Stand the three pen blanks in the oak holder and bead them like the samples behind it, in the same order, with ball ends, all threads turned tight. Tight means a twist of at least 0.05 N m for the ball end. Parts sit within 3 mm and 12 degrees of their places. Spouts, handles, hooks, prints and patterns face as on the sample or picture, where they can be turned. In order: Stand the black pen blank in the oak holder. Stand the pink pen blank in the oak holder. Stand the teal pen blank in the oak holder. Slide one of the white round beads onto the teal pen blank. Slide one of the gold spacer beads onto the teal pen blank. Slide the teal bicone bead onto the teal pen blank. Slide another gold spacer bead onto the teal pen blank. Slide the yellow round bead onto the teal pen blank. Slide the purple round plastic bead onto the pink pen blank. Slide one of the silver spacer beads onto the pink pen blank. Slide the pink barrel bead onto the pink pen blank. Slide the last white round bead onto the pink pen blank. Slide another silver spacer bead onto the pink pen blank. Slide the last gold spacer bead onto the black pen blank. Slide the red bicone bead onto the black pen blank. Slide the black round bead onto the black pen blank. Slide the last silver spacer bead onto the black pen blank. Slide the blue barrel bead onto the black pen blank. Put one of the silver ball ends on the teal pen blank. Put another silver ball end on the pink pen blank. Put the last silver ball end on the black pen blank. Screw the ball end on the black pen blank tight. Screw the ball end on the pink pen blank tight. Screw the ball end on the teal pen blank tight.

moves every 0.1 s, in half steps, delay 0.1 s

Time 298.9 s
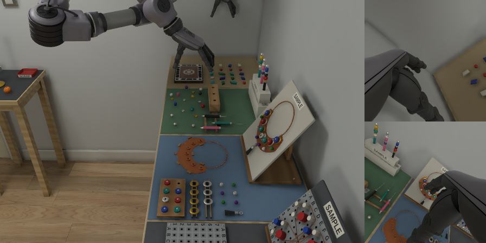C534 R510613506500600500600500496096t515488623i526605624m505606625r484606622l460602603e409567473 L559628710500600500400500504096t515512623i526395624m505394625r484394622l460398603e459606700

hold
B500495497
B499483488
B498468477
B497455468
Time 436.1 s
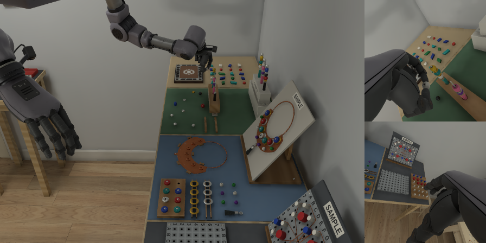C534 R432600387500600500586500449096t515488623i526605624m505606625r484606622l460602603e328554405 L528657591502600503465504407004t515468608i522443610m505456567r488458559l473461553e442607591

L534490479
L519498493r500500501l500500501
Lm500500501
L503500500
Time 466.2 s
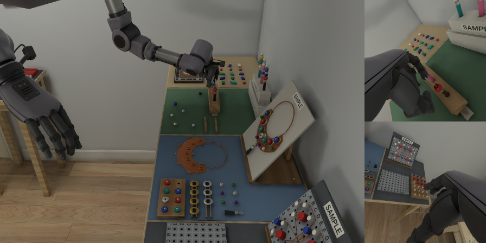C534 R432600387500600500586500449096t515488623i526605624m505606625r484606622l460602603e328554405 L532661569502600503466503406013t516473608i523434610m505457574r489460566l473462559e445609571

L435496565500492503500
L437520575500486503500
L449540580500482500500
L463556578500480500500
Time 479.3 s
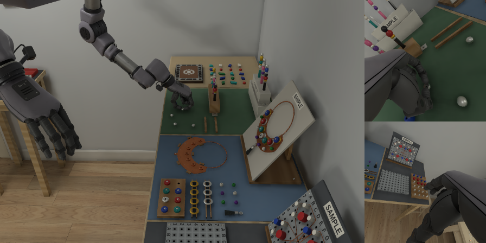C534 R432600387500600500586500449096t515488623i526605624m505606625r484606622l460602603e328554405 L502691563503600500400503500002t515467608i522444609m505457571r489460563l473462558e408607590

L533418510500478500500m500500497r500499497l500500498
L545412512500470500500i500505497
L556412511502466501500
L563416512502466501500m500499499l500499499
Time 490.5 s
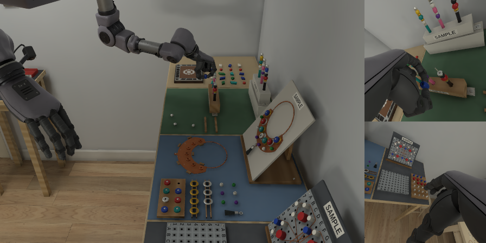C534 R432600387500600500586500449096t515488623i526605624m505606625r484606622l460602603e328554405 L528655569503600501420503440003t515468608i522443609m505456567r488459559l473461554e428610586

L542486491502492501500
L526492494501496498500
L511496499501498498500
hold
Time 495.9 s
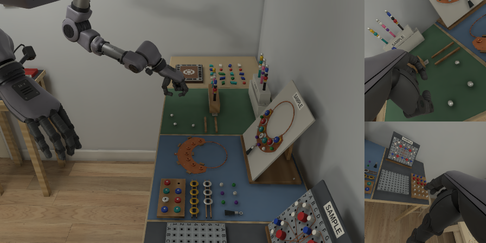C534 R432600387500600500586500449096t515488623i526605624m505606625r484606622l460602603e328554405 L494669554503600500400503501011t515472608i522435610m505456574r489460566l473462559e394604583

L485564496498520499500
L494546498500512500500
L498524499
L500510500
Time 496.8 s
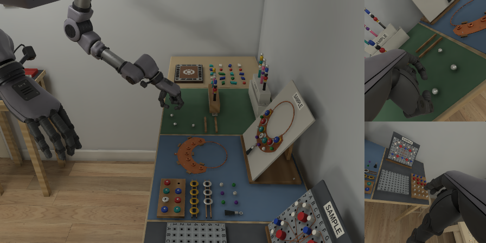C534 R432600387500600500586500449096t515488623i526605624m505606625r484606622l460602603e328554405 L490684552503600499401503517011t515472608i522435610m505456574r489460566l473462559e395604584

L500536500
L500538500
L500532500
L500520500
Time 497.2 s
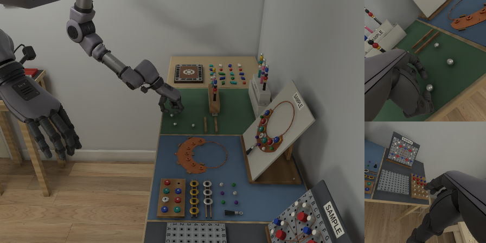C534 R432600387500600500586500449096t515488623i526605624m505606625r484606622l460602603e328554405 L489691552503600499401503517011t515472608i522435610m505456574r489460566l473462559e398605583

L500510500
hold
hold
hold
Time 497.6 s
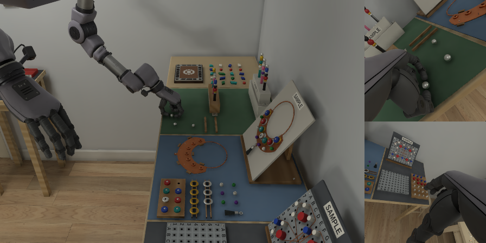C534 R432600387500600500586500449096t515488623i526605624m505606625r484606622l460602603e328554405 L489694552503600499401503517011t515472608i522435610m505456574r489460566l473462559e399606583

Lt501497500i500504500
Lt501495500i500505500
Li499505500
Lt500497500i500505500
Lt500498500i500505500
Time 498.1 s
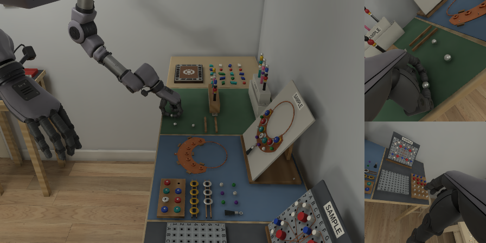C534 R432600387500600500586500449096t515488623i526605624m505606625r484606622l460602603e328554405 L489694552503600499401503517005t516468608i522440610m505456574r489460566l473462559e399606583

Lt500501500i500503500
Lt500500499i500502498
Lt500498498m500500497r500500497l500500498
L500492500t501495498i500504498
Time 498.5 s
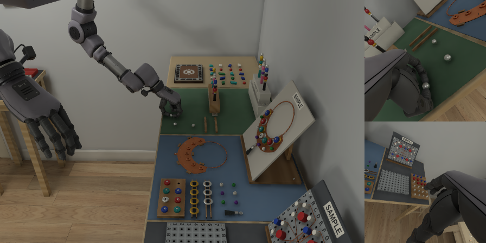C534 R432600387500600500586500449096t515488623i526605624m505606625r484606622l460602603e328554405 L489694552503600499401503517004t516469608i522443609m505456574r489460566l473462559e399606583

L501474498i500503499m500500497r500500497l500500497
L506450505500494500500m500500497r500500497
L514428514500484500500i500503499m500500497l500500498
L526420528500474500500m500500497r500499498l500499498
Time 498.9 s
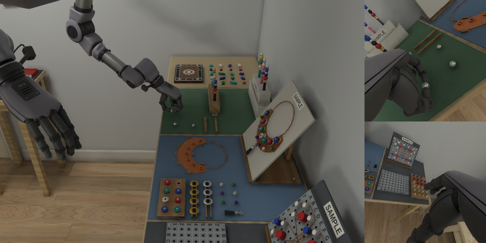C534 R432600387500600500586500449096t515488623i526605624m505606625r484606622l460602603e328554405 L490686553503600499401503513002t516467608i522443609m505456569r489460561l473462556e397605584

L537426537500466500500t500497499r500499498
L545436543500462500500
L546450544500462500500
L546458544502462501500
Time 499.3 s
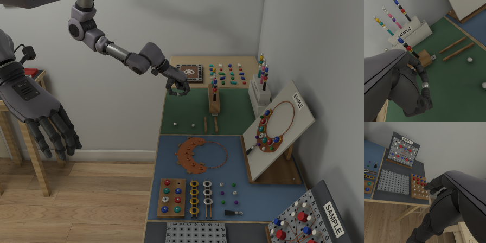C534 R432600387500600500586500449096t515488623i526605624m505606625r484606622l460602603e328554405 L497672560503600499400503491002t515467608i522443610m505456567r488459559l473461554e398605588

L546462544502462501500
L548466543501464498500
L548468546501462498500
L546472544502462501500
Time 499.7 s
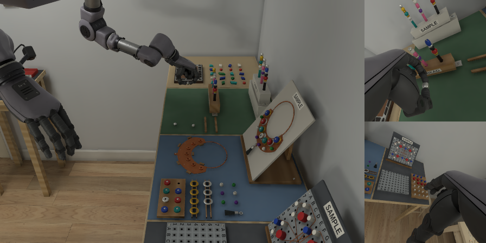C534 R432600387500600500586500449096t515488623i526605624m505606625r484606622l460602603e328554405 L509662571504600500408503461002t515467608i522443610m505456567r488459559l473461554e408606593

L548474546502462501500
L549474547502462501500
L552474549503462500500
L556476552501464498500
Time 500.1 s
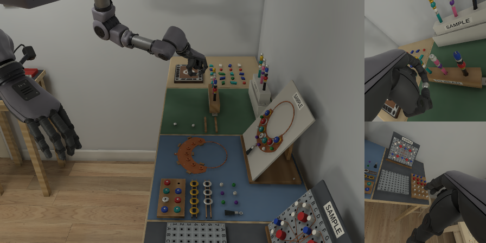C534 R432600387500600500586500449096t515488623i526605624m505606625r484606622l460602603e328554405 L519657581503600501423503436002t515467608i522443610m505456567r488459559l473461554e421607597

L559478555500464500500
L560482556502466501500
L560486553502470501500
L545494543502478501500
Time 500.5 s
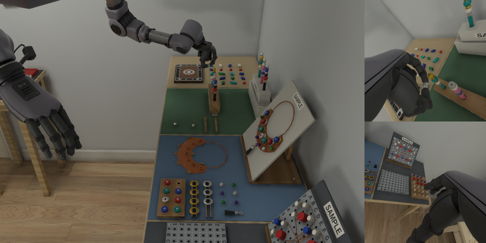C534 R432600387500600500586500449096t515488623i526605624m505606625r484606622l460602603e328554405 L532652593502600502443503418002t515467608i522443610m505456567r488459559l473461554e438605602

L526500528501488498500
L514504514501494498500
hold
hold
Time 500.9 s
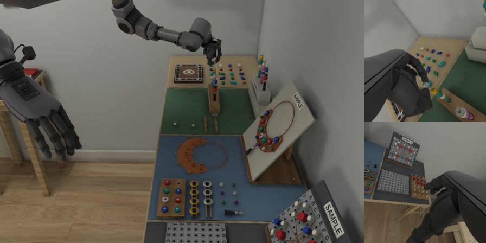C534 R432600387500600500586500449096t515488623i526605624m505606625r484606622l460602603e328554405 L537652598502600502450503413002t515467608i522443610m505456567r488459559l473461554e446603603

hold
L498508499
L501514498
L501516498
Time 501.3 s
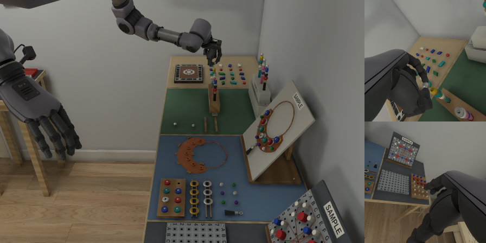C534 R432600387500600500586500449096t515488623i526605624m505606625r484606622l460602603e328554405 L538653598502600503450503413002t515467608i522443610m505456567r488459559l473461554e446603603

L501514498
L498514499
L498510499
L500506500
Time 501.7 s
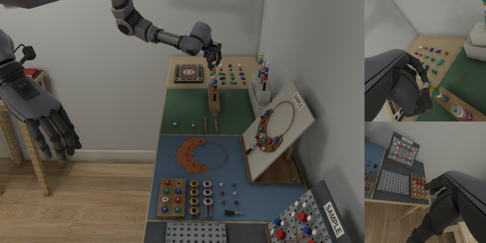C534 R432600387500600500586500449096t515488623i526605624m505606625r484606622l460602603e328554405 L538657598502600503450503413002t515467608i522443610m505456567r488459559l473461554e446603601

hold
hold
Lt502497500i500504498m500500499l500500499
L500500500500504500500
L500500503500530500500
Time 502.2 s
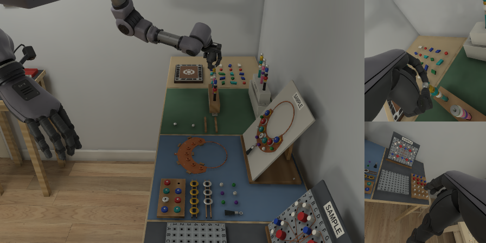C534 R432600387500600500586500449096t515488623i526605624m505606625r484606622l460602603e328554405 L538657598503600502450503414002t515467608i522444609m505456567r488459559l473461554e446604601

L500500503500558500500
L500502503500580500500
L503502500499594502500
L503500500499602502500
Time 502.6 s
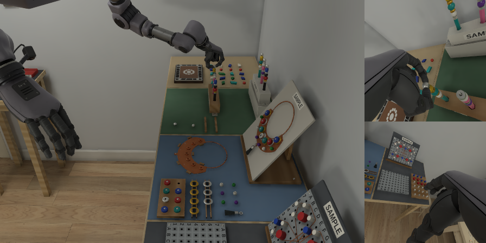C534 R432600387500600500586500449096t515488623i526605624m505606625r484606622l460602603e328554405 L538657598503600502416503446002t516467608i522444609m505456566r488459559l473461553e440600611

L503500500498602499500
L501500498498598499500
L501500498497594500500
L501500498497584500500
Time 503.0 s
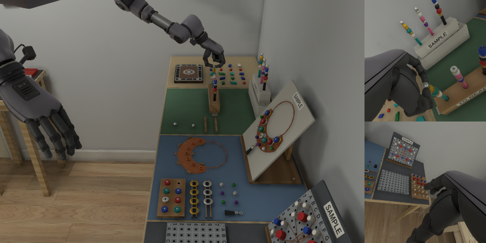C534 R432600387500600501586500449096t515488623i526605624m505606625r484606622l460602603e328554405 L539657598502600500401502517002t516467608i522444609m505456566r488459559l473461553e440586630

L503500500498576499500
L501502498498568499500
L501500498499566502500
L501500498500568503500
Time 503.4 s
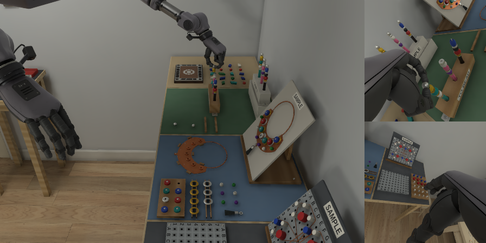C534 R432600387500600500586500449096t515488623i526605624m505606625r484606622l460602603e328554405 L539657598502600498425503566002t516468608i522444609m505456566r488459559l473461553e450575637

L500500497499574502500
L498500496497584500500
L500500494499594502500
L500500494499600502500
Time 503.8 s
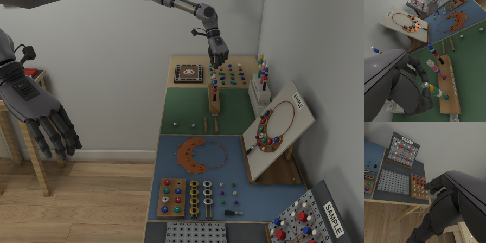C534 R432600387500600500586500449096t515488623i526605624m505606625r484606622l460602603e328554405 L539657598501600497466503594002t516468608i522444609m505456566r488459559l473461553e461575632

L498500493499604502500t500497499i500503499
L497500495499594502500
L497500495500580503500
L495500496503554503500
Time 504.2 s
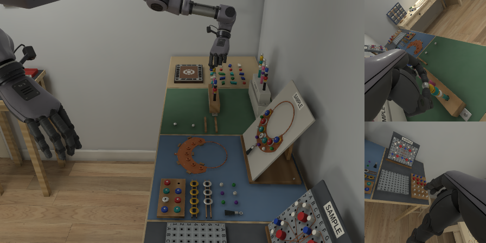C534 R432600387500600500586500449096t515488623i526605624m505606625r484606622l460602603e328554405 L539657597499600496537504593002t516468608i522444609m505456566r488459559l473461553e477581611

L497500495502524501500
hold
hold
Lt500497499
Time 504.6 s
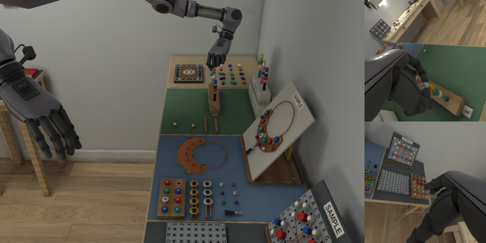C534 R432600387500600500586500449096t515488623i526605624m505606625r484606622l460602603e328554405 L538657596498600497558503581002t516468608i522444610m505456566r488459559l473461553e483581603

L500500500t500499499i500501499
Lt500501500i500499500
hold
Lt500501500i500499500
Lt500501500i500499500
Lt500502500i500498500
Lt500505500i500494500m500500501r500500501l500500501
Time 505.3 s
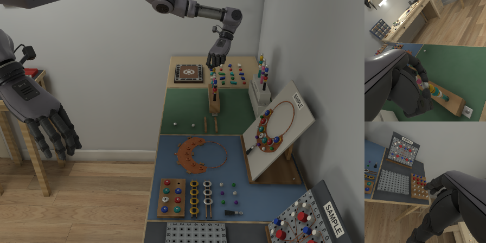C534 R432600387500600500586500449096t515488623i526605624m505606625r484606622l460602603e328554405 L538657596498600497558503581005t516469608i522442610m505456566r488459559l473461553e484581603

Lt500504500m500500504r500501504l500501503
Lt500502500m500500506r500501505l500501504
Lt500499500i500498500m500500506r500501505l500501504
L500498500l500500503
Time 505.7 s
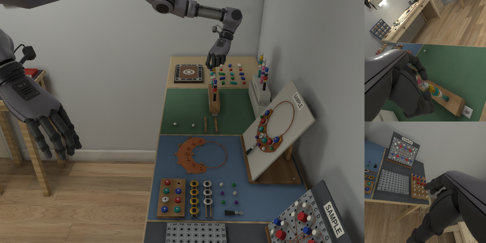C534 R432600387500600500586500449096t515488623i526605624m505606625r484606622l460602603e328554405 L538657596498600497558503581012t516473608i522436610m505456571r489460563l473462557e484581603

Lm500500502r500500502
hold
hold
L500490500
L500476500
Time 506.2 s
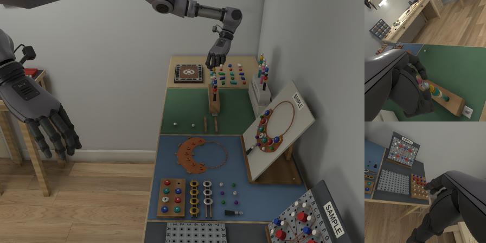C534 R432600387500600500586500449096t515488623i526605624m505606625r484606622l460602603e328554405 L538657596498600497558503581011t516472608i522435610m505457574r489460566l473462559e483581603

L497470495500498500500
L494472485500496500500
L486484464500490500500
L476502438499484502500
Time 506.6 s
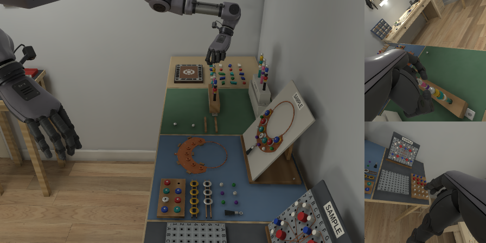C534 R432600387500600500586500449096t515488623i526605624m505606625r484606622l460602603e328554405 L538652596498600498557503582011t516472608i522435610m505457574r489460566l473462559e480581609

L468520420499478502500
L465530411499472502500
L465538408498468499500
L467542412498466499500
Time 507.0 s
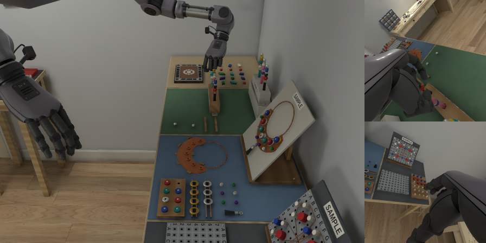C534 R432600387500600500586500449096t515488623i526605624m505606625r484606622l460602603e328554405 L531654579497600498543503590011t516472608i522435610m505457574r489460566l473462559e470587612

L467544412498464499500
L465546411500464500500
L466548413500464500500
L467550415498466499500
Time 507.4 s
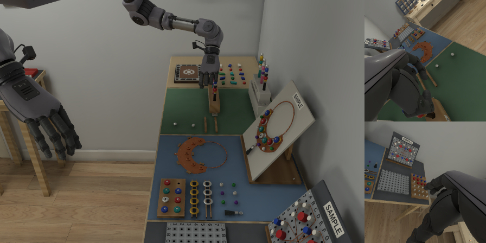C534 R432600387500600500586500449096t515488623i526605624m505606625r484606622l460602603e328554405 L524664560498600497518503598011t516472608i522435610m505457574r489460566l473462559e458597607

L469552416498468499500
L467554415500470500500
L471550426501476498500
L475544440501482498500
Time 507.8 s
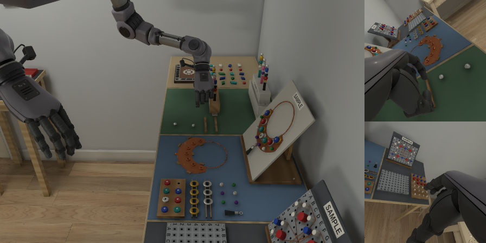C534 R432600387500600500586500449096t515488623i526605624m505606625r484606622l460602603e328554405 L517675541499600496493503600011t516472608i522435610m505457574r489460566l473462559e446606593

L484534457498488499500
L489524475498494499500
L496514492500496500500
hold
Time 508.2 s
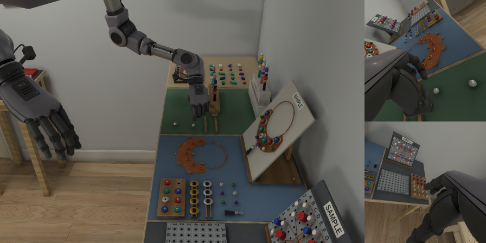C534 R432600387500600500586500449096t515488623i526605624m505606625r484606622l460602603e328554405 L513682531499600496484504599011t516472608i522435610m505456574r489460566l473462559e440609583

hold
L500500500
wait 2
L500512500
L500526500
